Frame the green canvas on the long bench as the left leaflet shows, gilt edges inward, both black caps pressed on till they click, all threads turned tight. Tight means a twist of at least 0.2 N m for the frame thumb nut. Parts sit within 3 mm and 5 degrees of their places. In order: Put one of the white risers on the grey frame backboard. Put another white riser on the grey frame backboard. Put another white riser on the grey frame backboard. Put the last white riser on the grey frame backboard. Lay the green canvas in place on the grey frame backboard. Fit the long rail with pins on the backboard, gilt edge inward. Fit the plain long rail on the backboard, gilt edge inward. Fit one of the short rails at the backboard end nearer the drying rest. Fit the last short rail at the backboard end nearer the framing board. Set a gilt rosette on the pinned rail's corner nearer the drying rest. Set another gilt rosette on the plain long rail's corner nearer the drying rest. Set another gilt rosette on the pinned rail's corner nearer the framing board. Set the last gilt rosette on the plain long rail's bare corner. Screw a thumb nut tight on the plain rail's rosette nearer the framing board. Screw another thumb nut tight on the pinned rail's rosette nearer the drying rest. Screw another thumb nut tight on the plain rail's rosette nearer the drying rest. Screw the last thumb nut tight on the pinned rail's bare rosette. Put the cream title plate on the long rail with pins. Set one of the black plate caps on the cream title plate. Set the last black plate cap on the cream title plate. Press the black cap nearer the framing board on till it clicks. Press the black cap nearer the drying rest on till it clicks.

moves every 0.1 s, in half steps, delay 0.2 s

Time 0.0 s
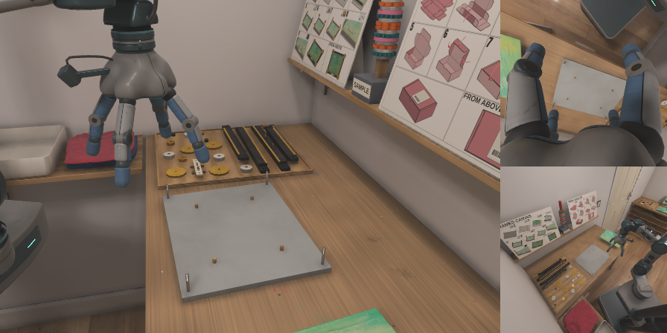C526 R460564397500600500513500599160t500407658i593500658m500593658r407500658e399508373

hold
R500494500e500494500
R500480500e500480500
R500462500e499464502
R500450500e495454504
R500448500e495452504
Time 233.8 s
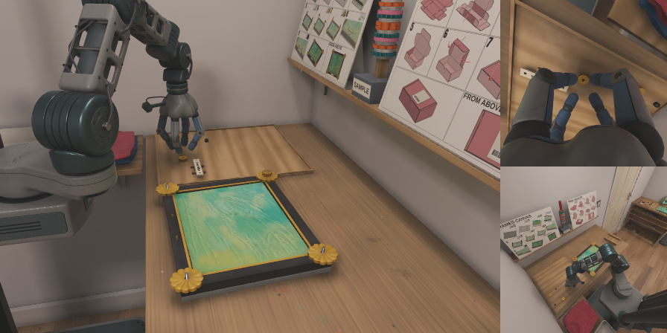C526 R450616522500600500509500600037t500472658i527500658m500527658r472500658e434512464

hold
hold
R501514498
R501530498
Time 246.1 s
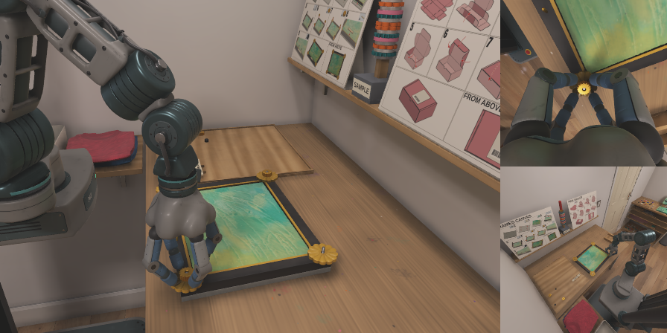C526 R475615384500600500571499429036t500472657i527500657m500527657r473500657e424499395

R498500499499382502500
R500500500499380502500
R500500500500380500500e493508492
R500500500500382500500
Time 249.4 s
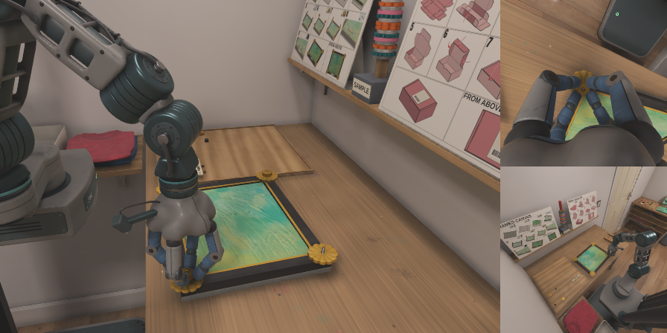C526 R475615384500600500534500594020t500480656i519500657m500519657r480500657e422501392

R498498499500620500500
R498498499500618500500
R498498499500618500500e502498501
R498498499502618501500
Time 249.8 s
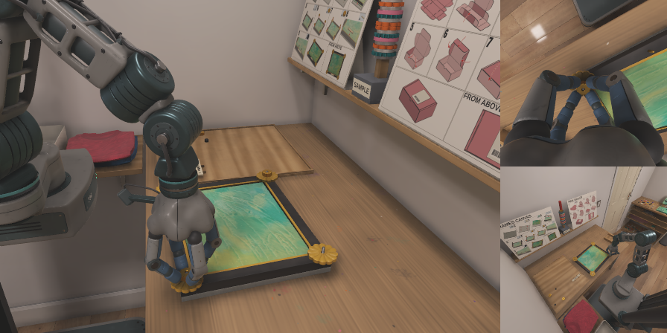C526 R476615384501600500589499545020t500480656i519500657m500519657r480500657e423501393

R498498499502620501500
R497498501500620500500
R497498501500620500500
R497498501500618500500
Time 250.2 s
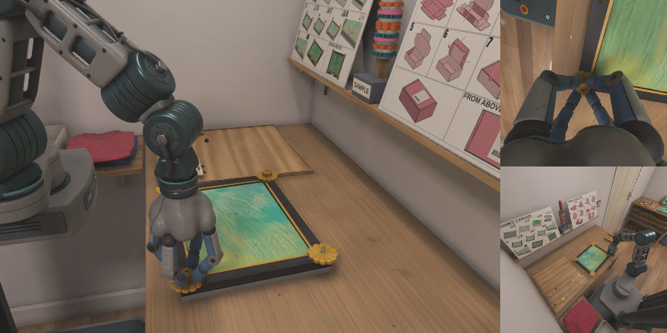C526 R476615384500600500588500452020t500480656i519500657m500519657r481500657e424500394

R499498502502618501500e501498503
R499498502500618500500
R499498502500618500500
R499498502500620500500
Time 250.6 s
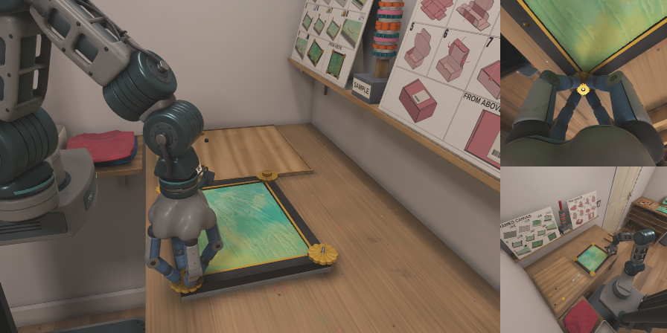C526 R475615383500600500521500402020t500480656i519500657m500519657r481500657e425499395

R499498502500620500500
R499498502500618500500e502496505
R499498502500618500500
R500496500501618498500
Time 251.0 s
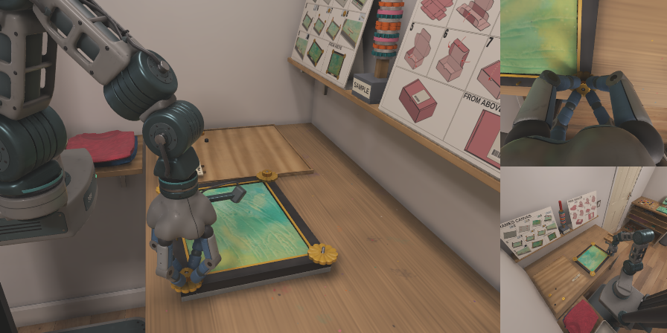C526 R475615383500600500440500420020t500480656i519500657m500519657r481500657e426499397

R502498501500618500500
R502498501500610500500
R502496501500572500500
hold
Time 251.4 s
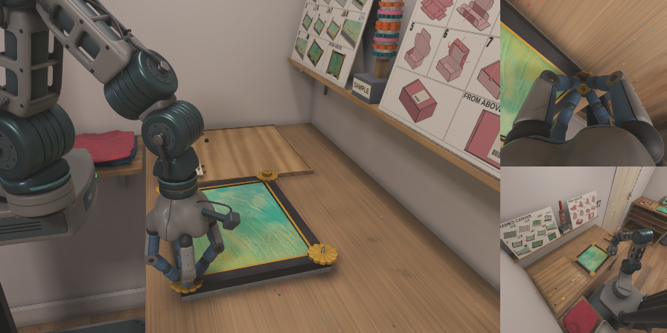C526 R475615384500600500402500482020t500480656i519500657m500519657r480500657e427498398

hold
R500498500498500499500
Rt500512495i480499489m499480489r521499489
R500496500500500500500t500513494i478499487m499478487r523499487
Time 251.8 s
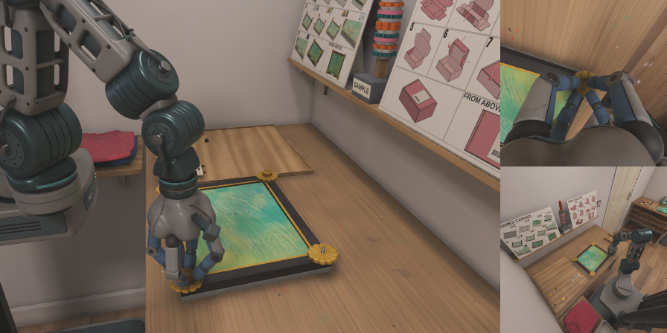C526 R475615384500600500401500514020t500480656i519500657m500519657r480500657e428498400

Rt500509496i485499492m499485492r516499492
Ri485499492m499485492r516499492
Rt500505498i492499496m499492496r508499496
Rt500501500i499500500m500499500r501500500
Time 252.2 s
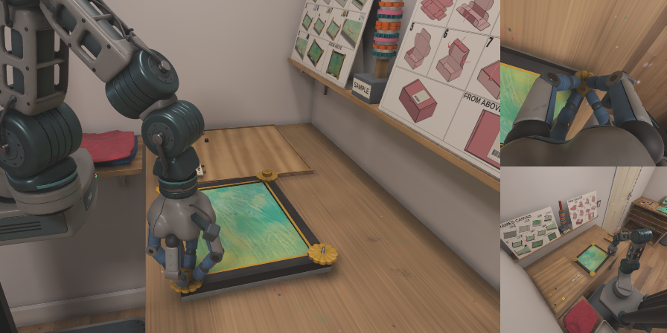C526 R475615384500600500401500514021t500479656i520500657m500519657r480500657e428498400

R500498500500498500500t500498500i502500500m500502500r498500500
R500498500500496500500t500496500i504500500m500503500r496500500
R500498500500470500500t500496499i504500499m500503499
R500498500500426500500t500498500e493502487
R500500500500394500500t500499500i503500500m500504500r497500500
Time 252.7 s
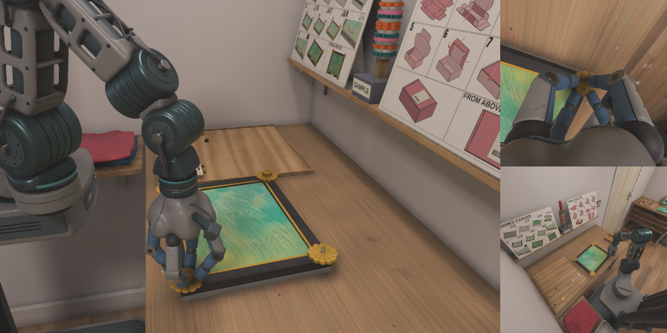C526 R475614384500600500400500505028t500475656i524500657m500523657r476500657e427498400

R498500499500384500500t500499501
R499500502500382500500i502500501r498500500
R499500502500380500500t500499501m500502500
R500500500500380500500t500499500r499500500
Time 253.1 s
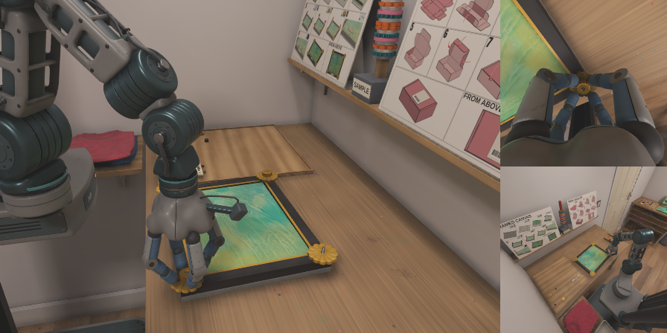C526 R475614384500600500420500440033t500474657i526500657m500526657r474500657e426498397

R501500498500382500500e491506488
R500500500500382500500
R498500499500382500500
R500500500500382500500
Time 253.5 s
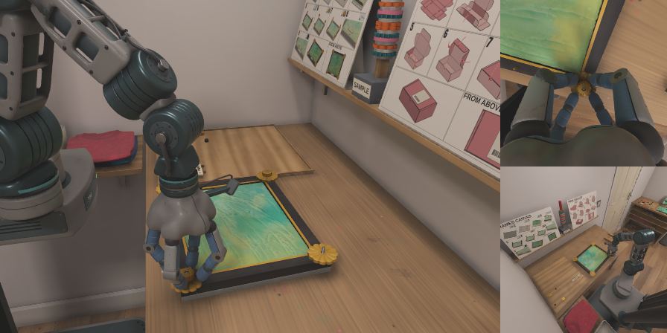C526 R475615384500600500493500400035t500473657i527500658m500527657r473500657e425499396

R502500501500382500500
R500498500500382500500
R500500500500380500500
R500500500500380500500
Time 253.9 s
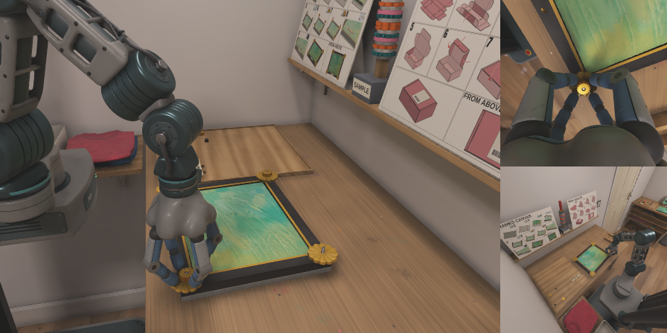C526 R475614384500600500578500437036t500473657i527500658m500527657r473500657e424500394

R500500500500382500500
R500500500500382500500e493506492
R500500500500382500500
R500500500500382500500
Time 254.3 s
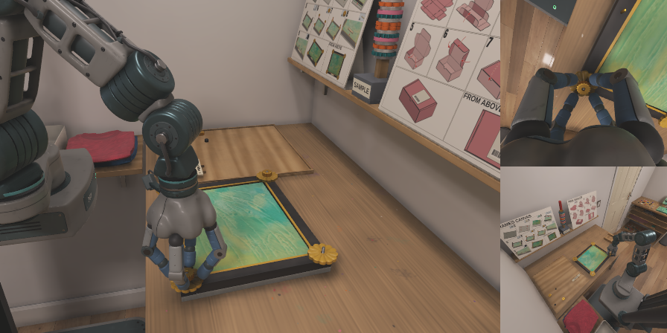C526 R475615384500600500598500518036t500473657i527500658m500527657r473500657e423500393

R502500501498382499500
R500500500498380499500
R498498499500380500500
R500500500500382500500
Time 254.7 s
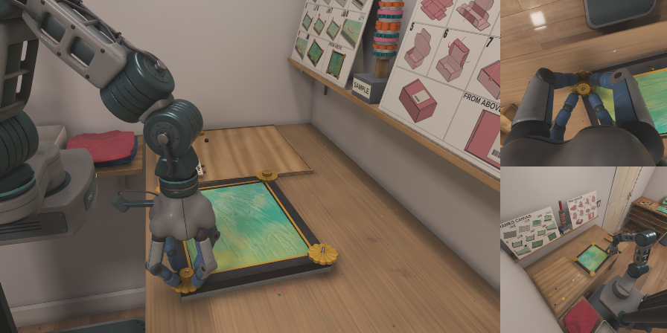C526 R475615384500600500560500580036t500473657i527500658m500527657r473500657e422501392

R501500503500382500500
R500500500498382499500
R498500499498382499500e493508496
R500500500500382500500
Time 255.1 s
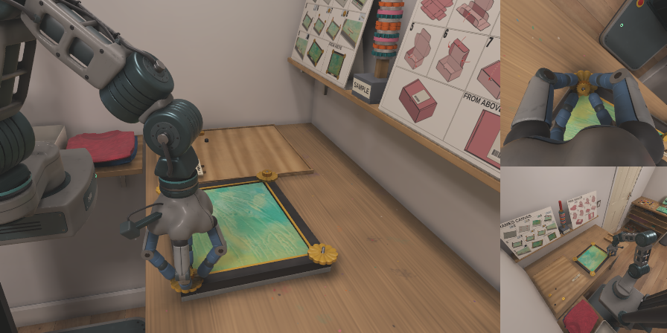C526 R475614384500600500468500595036t500473657i527500658m500527657r473500657e422501392

R500500500500380500500
R502500501500406500500
R500500500500452500500
hold
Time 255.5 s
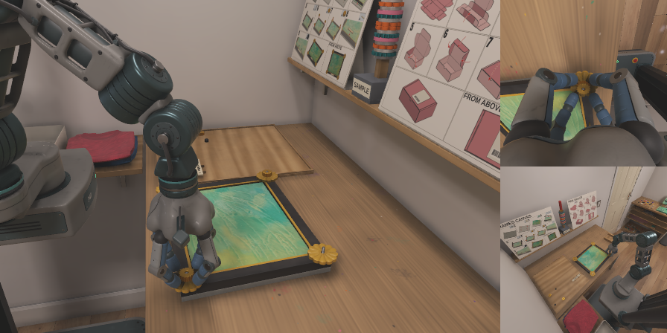C526 R475615384500600500410500543036t500473657i527500658m500527657r473500657e421503391

hold
hold
Rt500504500i495500500m500496500r505500500
R500500500500502500500
R500500500500504500500t500504500i495500500m500496500r505500500
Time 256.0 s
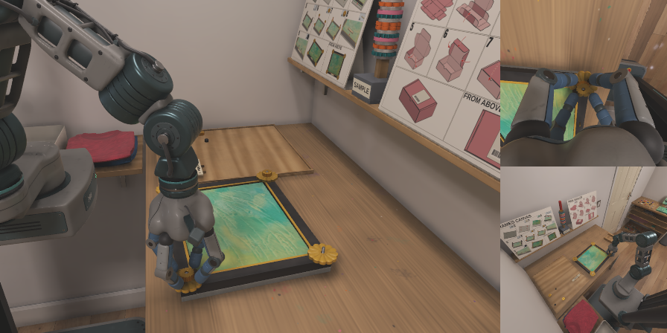C526 R475615384500600500408500538035t500473657i527500658m500527657r473500657e421503391

R500500500500512500500t500504500i495500500m500496500r505500500
R500500500500550500500t500504500i495500500m500496500r505500500
R500500500500592500500t500504500i495500500m500496500r501500500
R500500500500614500500t500499500i500500499m500498500r500500499
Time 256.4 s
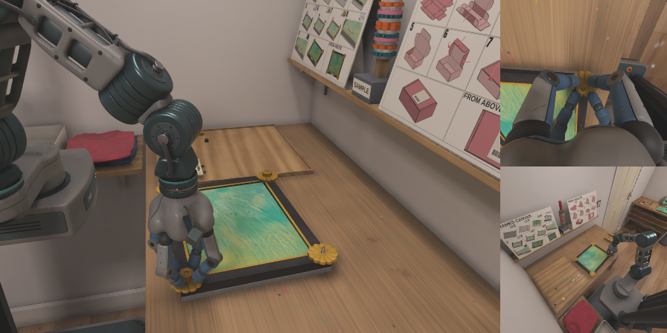C526 R475615384500600500411500545025t500478657i521500658m500522657r478500658e421502391

R500500500500618500500t500506497i490500495m500492496r511500495
R500500500500620500500t500512494i481500490m500483491r520500490e502502501
R500500500500620500500t500516492i475500486m500477487r526500486
R500500500500620500500
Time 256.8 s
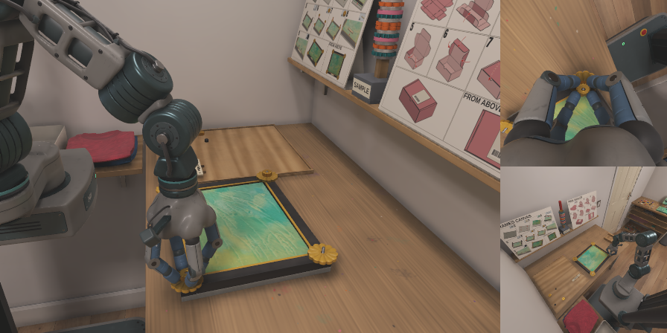C526 R475615384500600500471500596022t500480657i520500658m500520657r480500657e422502392

R500500500500618500500t500514493
R500498500500618500500
R500498500502620501500
R500498500502620501500e503500499
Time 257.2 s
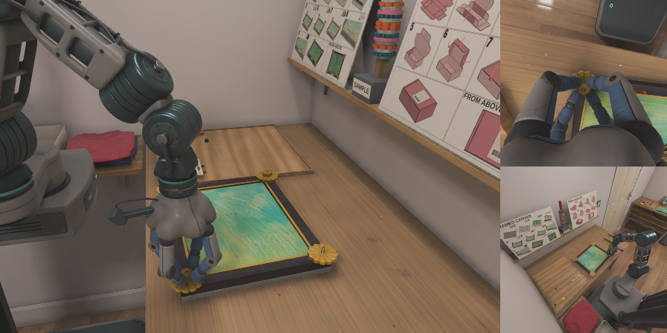C526 R475615384501600500544500590020t500481656i519500657m500520657r480500657e422501392

R500498500500618500500
R500498500500618500500
R500498500500620500500
R500498500500620500500
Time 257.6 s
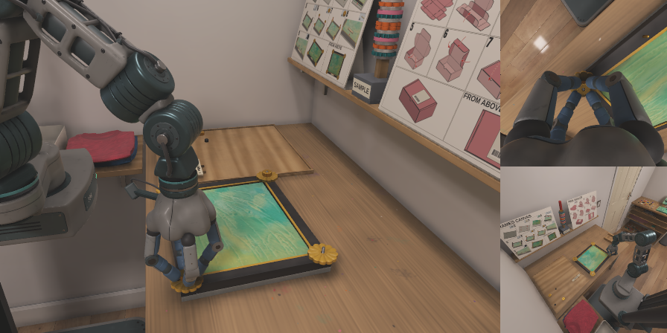C526 R475615384500600500599500515020t500481656i519500657m500520657r480500657e423500393

R500498500500618500500
R500498500500618500500e500498500
R500498500500618500500
R498498499501618498500
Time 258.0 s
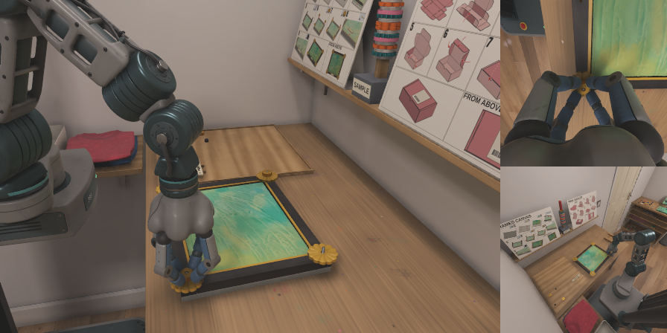C526 R475615384500600500576500435020t500481657i519500657m500520657r480500657e424500394

R498498499500620500500
R498498499500620500500
R500498500500620500500
R498498499500618500500
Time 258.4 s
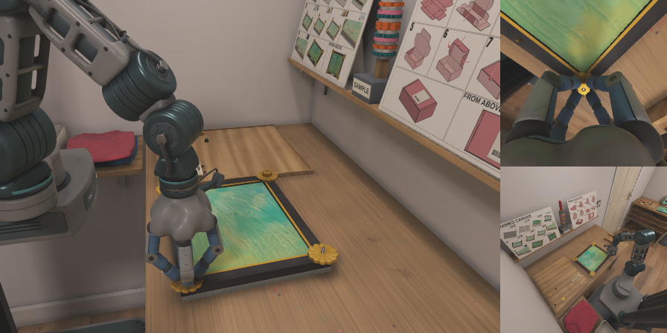C526 R475615384500600500500500400020t500481657i519500657m500520657r481500657e425499395

R498498499500618500500e502498505
R499498502500618500500
R499498502500620500500
R499498502500620500500
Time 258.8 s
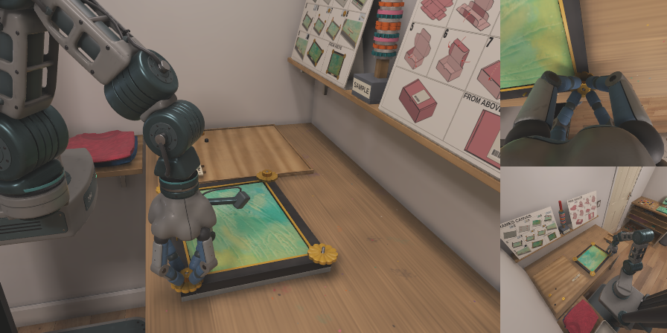C526 R475615384500600500425500434020t500481657i519500657m500520657r480500657e426498397

R499498502500610500500
R499498502500570500500
R499498502499528502500
hold
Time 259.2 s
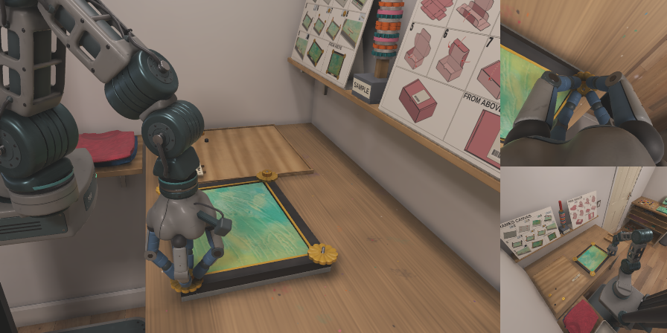C526 R475615384500600500400500508020t500481657i519500657m500520657r481500657e428498399

hold
Rt500510495i481500490m500483491r518500491
R500498500500498500500t500504498i494500497m500494497r506500497
R499498502500496500500t500499500i501500500m500501500r499500500e492500493
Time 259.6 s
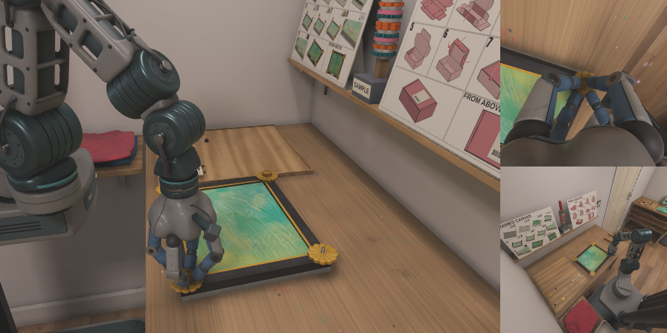C526 R475615384500600500401500514020t500481657i519500657m500520657r480500657e428498400

R499498502500486500500t500497500i503500500m500503500r497500500
R498498499500448500500t500495500i504500500m500505500r495500500
R500498500500408500500t500494500i507500500m500506500r494500500
R500498500500388500500i505500500
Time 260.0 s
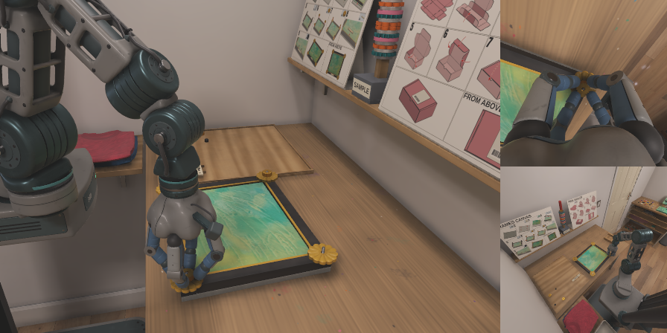C526 R475615384500600500400500498027t500477657i523500658m500523657r477500657e427498398

R500500500500382500500
R500500500500380500500
R500500500500382500500
R500500500500382500500
